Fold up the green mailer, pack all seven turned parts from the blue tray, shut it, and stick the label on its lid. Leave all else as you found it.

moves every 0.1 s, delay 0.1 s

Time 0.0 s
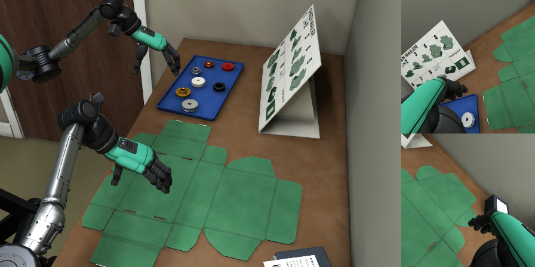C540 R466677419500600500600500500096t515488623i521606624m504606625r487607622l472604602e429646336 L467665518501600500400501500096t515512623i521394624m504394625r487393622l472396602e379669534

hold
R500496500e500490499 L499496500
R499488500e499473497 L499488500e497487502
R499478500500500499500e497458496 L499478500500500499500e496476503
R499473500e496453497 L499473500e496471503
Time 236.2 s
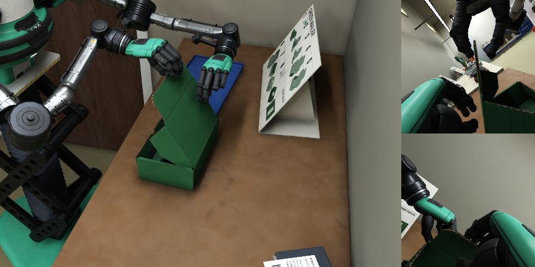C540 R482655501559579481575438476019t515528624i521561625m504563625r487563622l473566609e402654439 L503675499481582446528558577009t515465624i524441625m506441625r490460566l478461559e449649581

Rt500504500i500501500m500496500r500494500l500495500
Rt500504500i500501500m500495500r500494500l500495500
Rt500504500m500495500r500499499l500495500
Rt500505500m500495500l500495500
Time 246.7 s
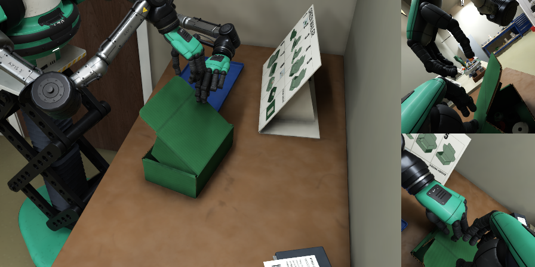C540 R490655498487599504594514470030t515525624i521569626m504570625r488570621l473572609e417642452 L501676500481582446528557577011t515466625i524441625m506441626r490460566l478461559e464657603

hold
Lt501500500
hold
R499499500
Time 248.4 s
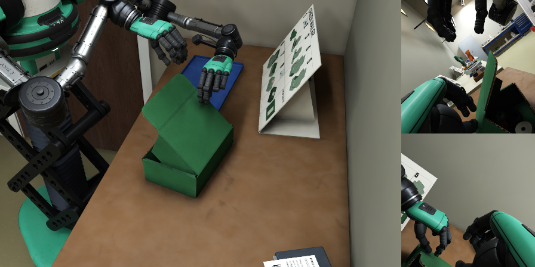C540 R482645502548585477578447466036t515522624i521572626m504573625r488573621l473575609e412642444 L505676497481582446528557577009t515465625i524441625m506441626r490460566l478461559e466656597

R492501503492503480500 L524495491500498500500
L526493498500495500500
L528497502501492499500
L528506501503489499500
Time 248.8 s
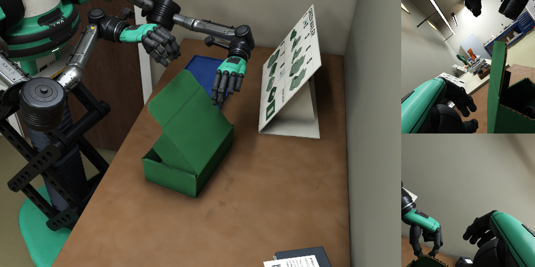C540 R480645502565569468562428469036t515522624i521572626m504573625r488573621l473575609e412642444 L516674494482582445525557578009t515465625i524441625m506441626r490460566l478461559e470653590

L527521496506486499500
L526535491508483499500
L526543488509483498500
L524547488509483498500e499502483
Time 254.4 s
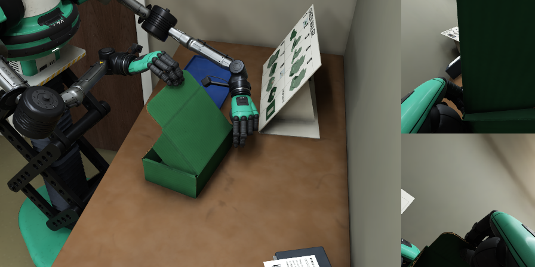C540 R485661499579547460542412480000t515542623i519554624m504555625r488555622l472557610e408649444 L528708489502590458495543590010t515466625i524441625m506441626r490460566l478461559e465659583

R500507500493500484500e491520507
R500509499494501484500e491520509
R500512499494501484500e491520511
R500516499494501485500e490521512
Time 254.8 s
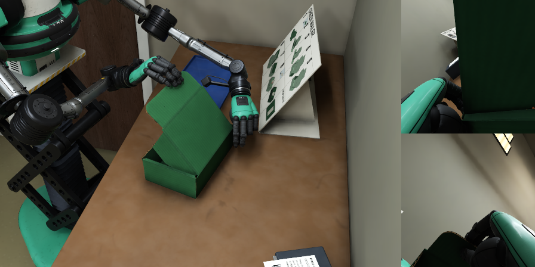C540 R485663500587525456522403490000t515542623i519555624m504555625r488556622l472559610e404656447 L528708489502590457495543590009t514465625i524441625m506441626r490460566l478461559e466659583

R501519499494500486500t504528485l501493498e491520513
R502515498497500491500e494513510 Lt502501500
Lt503501500
Lt504501500
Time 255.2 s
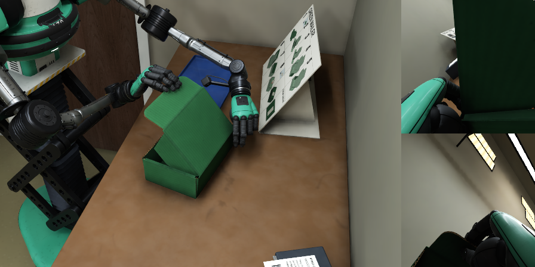C540 R484667500589510456510401496000t515543623i519555624m504555625r487556622l471558610e401661450 L528707489502590457495543590010t512466624i524441625m506441626r490460566l478461559e466659583

R504503497 Lt505501500
hold
Lt505501500
R505504497501500499500
R507509496500501497500t504527487r501494497
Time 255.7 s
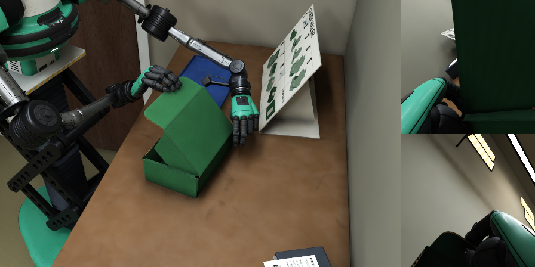C540 R484667500589510455510401496000t514543623i519555624m504555625r488556622l471557610e401661450 L528707489502590457495543590010t514466624i524441625m506441626r490460566l478461559e466659583

R509515495499501495500e498510510 Lt505501501
R511517495499500495500e496512512
R511516495499500496500e495511511
R511514494499500497500e495510512
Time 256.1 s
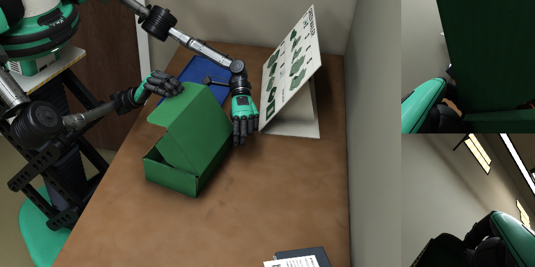C540 R486672499589503455503400499000t514542624i519555624m504555624r488555621l472553609e400665454 L528707489502590457495543590010t515466624i524441625m506441626r490460566l478461559e466659583

R510514495499500498500t505528485i501488495r500496498l500501500e495510511
R508510496500500499500e497507507 Lt504499500
hold
hold
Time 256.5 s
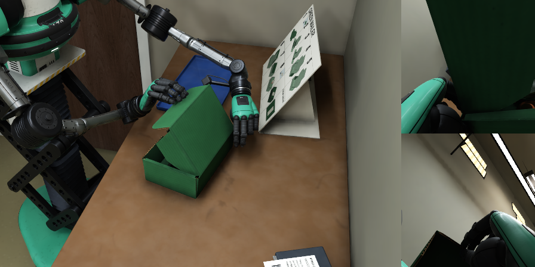C540 R488675498589498454498400502000t515542624i521555624m504557624r487555621l472553609e399668457 L528707489502590457495543590010t515466625i524441625m506441626r490460566l478461559e466659583

Ri499488495m500489496r500497499l501499500
R505505498
R509508496501500501500
R510510495
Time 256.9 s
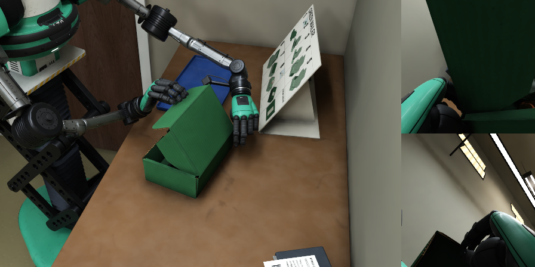C540 R489675498589496454497400502000t514542624i520556624m503558625r487556621l473552609e399668458 L528707489502590457495543590010t515466624i524441625m506441626r490460566l478461559e466659583

R505506498
R497501501503500506500t505530484i500486494m501488496 Lt505499500
R492495504505500508500
R489490505506500509500
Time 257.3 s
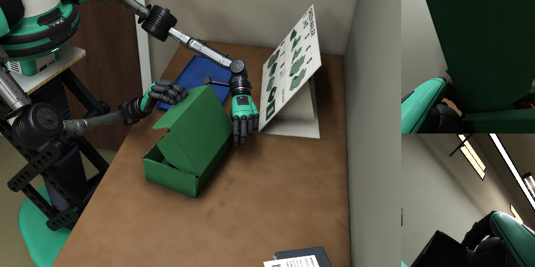C540 R487674498589499454500400501000t515543623i519556624m504558625r487556621l473552609e398668457 L528707489502590457495543590010t515466624i524441625m506441626r490460566l478461559e466659583

R489484505505499509500
R491483505504499507500
R495488503503500504500
hold
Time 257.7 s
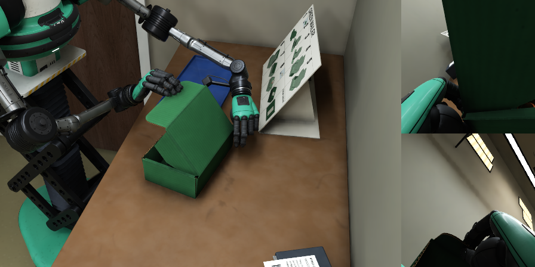C540 R484669500588510454509401496000t515543623i519555624m504556625r487556621l473555609e396668453 L528708489502591458495543590010t517466625i524441625m506441626r490460566l478461559e466659584

Lt501499500
hold
Rt503519492i500491497m501494498r501497499 Lt500499500
Rt501505498i500498499m500499499r500499500l500499500
R498500501t500499500i500501500m500501500r500501500l500501500
R497500502t500499500i500501500m500501500r500502500l500502500 Lt500500499
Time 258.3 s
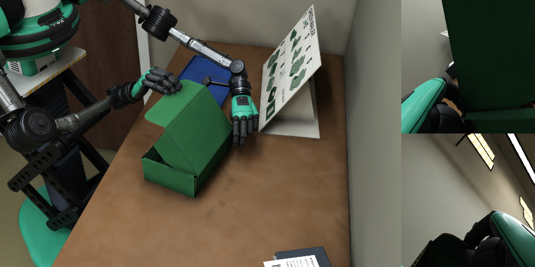C540 R484669500588510454510401496000t514541623i519556624m504557626r487557622l473555610e396668453 L528708489502591458495542590009t517465625i524441625m506441626r490460566l478461559e466659584

R494500503501500500500t500499500i500502500m500502500r500502500l500502500
R487499506501500501500t500498500i500502500m500503500r500503500l500503500 Lt499500500
R481496509502500504500t500491500i500508500m500507499r500507500l501506499e495501498
R480489510505500509500t501486501i501513501m500510500r500511500l500510500e495500496
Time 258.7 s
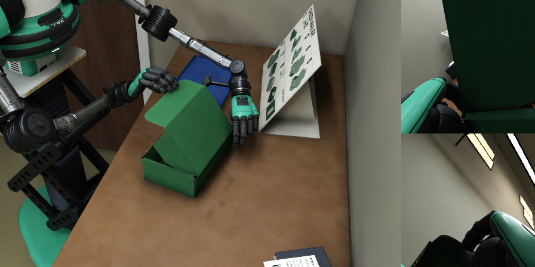C540 R479669503588513455512401494008t514538624i519560624m504561625r487561622l474559609e394669452 L528708489502591458495542590010t515465624i524441625m506441626r490460566l478461559e466659584

R485481507508501514500t501487501
R494474502510501520500i501506501m500505500r501505500l499508500
R504471498512500524500i501500500l499506500
R514472493513500526500i501498500e509495500
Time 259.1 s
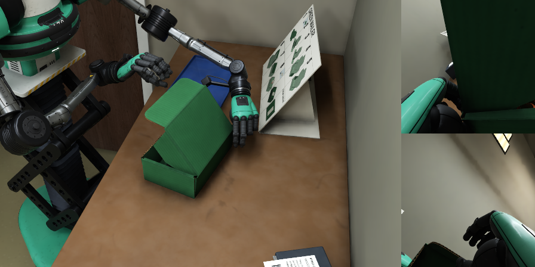C540 R476660504580542458537409481030t515525624i521571625m504569625r488570622l473570609e393668451 L528708489502590458495543590010t515466624i524441625m506441626r490460566l478461559e465659584

R522476489513500526500t500499500e515492504
R526478487513500525500e519491507
R528479486513500525500e522490512 Lt500501500
R528480486513500526500e526488515
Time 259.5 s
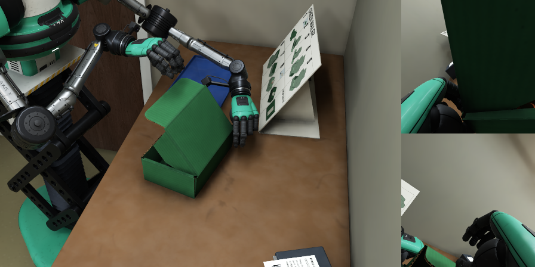C540 R485653500559575469566434466030t515525624i521569625m504569625r488570622l473572610e400665454 L528708489502591458495543590010t515466624i524441625m506441626r490460566l478461559e466659584

R526484486513500526500e528485517
R522492489513500526500
R517501491513500526500 Lt501500500
R513509493513500526500e519484513
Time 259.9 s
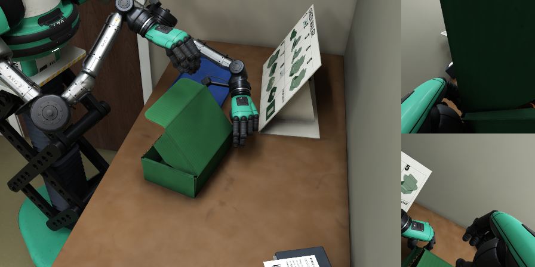C540 R493650495526595486585470457030t515525624i521569625m504569625r488570622l473572610e411659462 L528708489502591458495542590010t515466624i524441625m506441626r490460566l478461559e466659584

R511515494513500525500e518479503 Lt501499500
R510516494513501525500e517474497
R508515495512501522500e515475497
R505507497507500513500e509484498
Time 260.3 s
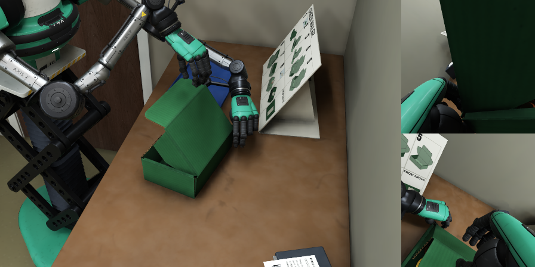C540 R496657494492600504589509454030t515525624i521569625m504569625r488570622l473572610e418650462 L528708489502591458495542590010t515466624i524441625m506441626r490460566l478461559e465659584

R501502499
R499499500500500500500
hold
R500501500t500496500i500504500m500504500r500504500l500504500
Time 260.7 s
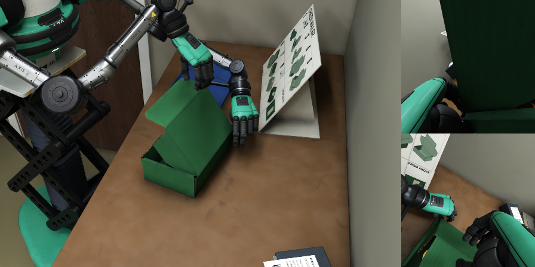C540 R496657494487599506588514455030t515525624i521569625m504569625r488570622l473572610e419648462 L528708489502591458495543590010t515465624i524441625m506441626r490460566l478461559e466659584

R499506500t500490500i500510500m500509500r500510500l500509500 L499499499
R497511501t500486500i500515500m500514500r500514500l500514500e496503494 L499499499500501500500t499500500
R496514501t500489500i500511500e495502491
R497515501e495501491
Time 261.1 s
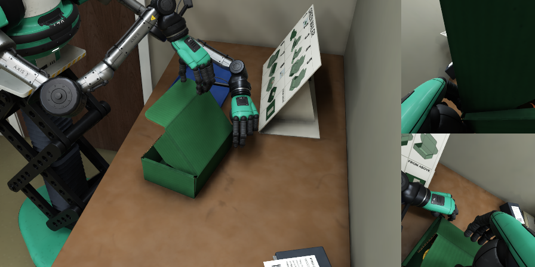C540 R495661494488599506588514455056t515512625i521583625m504583625r488583622l473586610e417649460 L528708488502590457496543590010t514466624i524441625m506441626r490460566l478461559e466659583

R498519500501500501500e495501491 L499500500t501500500
R499522501501500502500e496499490
R501524499501500502500e496498489
R502525498e496498490
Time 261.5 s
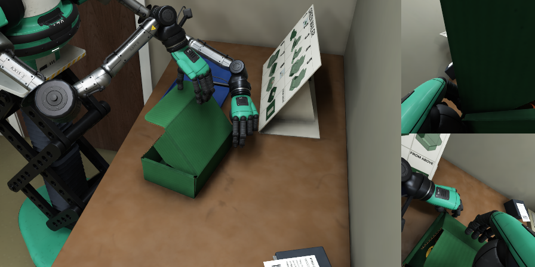C540 R495669495486599507588516455061t515508624i521584625m504584625r488584622l473587610e416649456 L527708488502590457496543590010t514466624i524441625m506441626r490460566l478461559e466659583

R502526498500500499500e495498489
R502526499498500495500t500503500e493501488
R499525499495501490500t500505500e489508489
R496524501493500486500t501506500i500499500r500498500l500498500e484514490 Lt502500500
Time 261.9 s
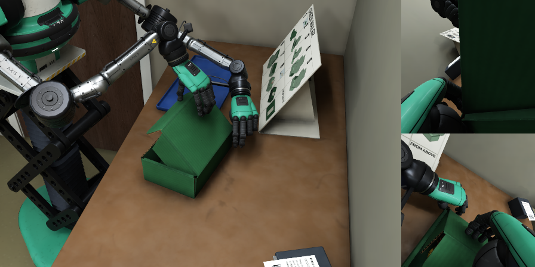C540 R496679494492600504588509454067t515503624i521584625m504585625r488584622l473587610e413650452 L527708488502591457496543590010t514465624i524441625m506441626r490460566l478461559e466659583

R493522503492500484500t500512500i500496500m500498500r500494500l500494500e482517492
R492519504493500485500t500513500e482519496
R494512503496500491500 Lt502501500
hold
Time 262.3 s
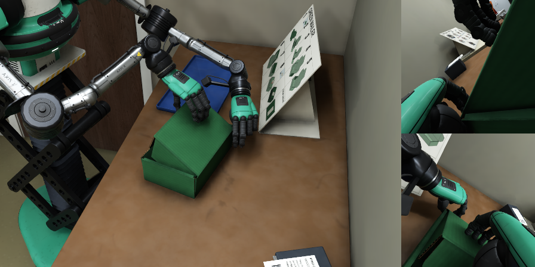C540 R494686495511599495588488455064t515505624i521583625m504585625r488580622l473581610e406656450 L527708488502591458496543590010t514465624i524441625m506441626r490460566l478461559e466659583

Rt500510500m500497500
hold
R500504500499500499500
R497509501497500494500
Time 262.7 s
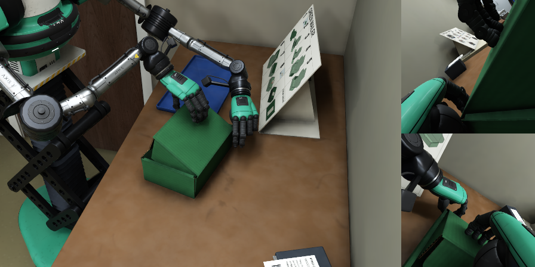C540 R494686495512599494588487455064t515505624i521583625m503584625r488580622l473581610e406656449 L527708488502591458496543590010t515466624i524441625m506441626r490460566l478461559e466659583

R495514502495501490500t500509500m501498500
R493517503494501488500t500508500i500499500 Lt502500501
R494515503494501489500t500507500m500499500
R496510502497500493500
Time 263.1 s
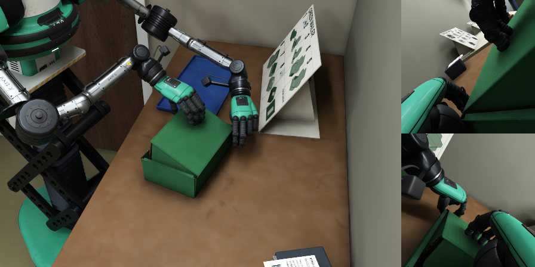C540 R492691496527595485584469456063t515505624i521583625m504585625r488580622l473581610e402660449 L527708488502591458496542590010t515466625i524441625m506441626r490460566l478461559e466659583

Rt501506500
hold
hold
Rt501507500
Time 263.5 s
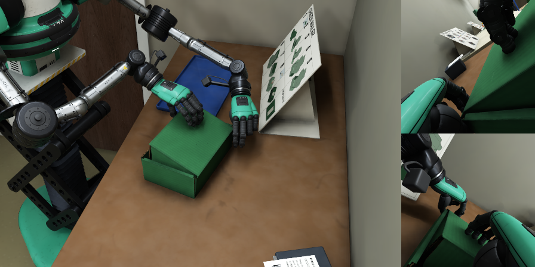C540 R491692496529594485584467456064t515505624i521583625m504585625r488580622l473581610e401660449 L527708489502591458496543590010t515466625i524441625m506441626r490460566l478461559e466659583

R499501500501500501500t500505500i500499500r500499500
R496501501502500504500t500501500m500499500r500499500 Lt502499499
R493502503503500506500t500499500i500501500m500501500r500501500l500501500
R492502505504500508500t500499500i500501500m500501500r500501500l500502500
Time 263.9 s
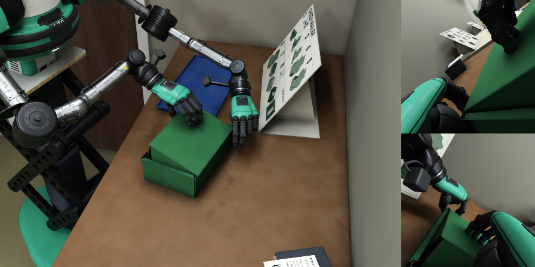C540 R490692497526596487585471456068t515503624i521585625m504587625r488582622l473581610e401660449 L527708488502591457496543590010t516465624i524441625m506441626r490460566l478461559e466659583

R491502505504500508500t500499500i500501500m500501500r500501500l500503500
R490501506504500508500t500497500i500501500m500501500r500502500l500503500
R490501505504500508500t500494500i500507500m500504500r500509500l500509499
R491503505505501509500t500490500i500513500m500509500r500516499l500514496
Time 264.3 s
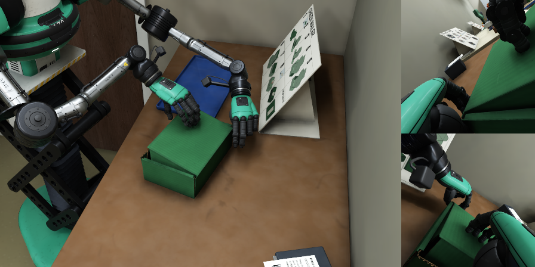C540 R487693499516598492587482455077t515500624i521591625m504594625r488586622l473587609e401661449 L527708488502591458496542590009t516465624i524441625m506441626r490460566l478461559e466659583

R492504504505501509500t500488499i499515499m500513499r500522499l499516494 Lt500501500
R494505503505500510500t500493500i499511499m500512500r500513499
R495507502505500510500m501510500
R497509502504500508500i500499500r500499500l500502499e502499502 Lt499500501
